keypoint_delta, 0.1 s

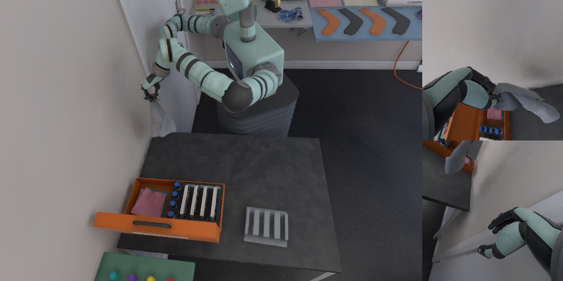R -309 789 1019, 0 100 0, -67 0 -74, 36, tips 13 15 104, 18 64 105, 4 64 105. L -269 635 684, 0 100 0, 91 0 42, 0, tips 14 -36 103, 18 -47 105, 3 -46 105. Base. Camera 1010, -6 80 59, 100 8 0

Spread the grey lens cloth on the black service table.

R500500500497500497503500503t500500500i500500500m500500500 L500500500t501485493i498512495m501506497 B500500500
